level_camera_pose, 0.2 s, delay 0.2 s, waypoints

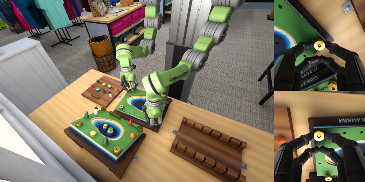R -100 556 571, -1 100 -3, 88 0 -47, 19, tips 18 -18 147, 18 17 147, -18 7 144, -18 -7 144. L 24 556 328, -4 100 0, 29 1 -96, 19, tips 19 17 146, 18 -18 146, -18 -6 142, -18 6 143. Base. Camera 622, -7 71 70, 100 10 0
R475639393499600497588500453019t500500500i500500500m500500500r500500500 L506639332496600500529501404019t500500500i500500500m500500500r500500500 B500500500

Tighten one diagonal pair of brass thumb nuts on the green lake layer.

R475639393499600497584500446004t501522490i500470485m500482490r500518490 L506639332496600500521501402003t499492497i500513496m500499500r500501500
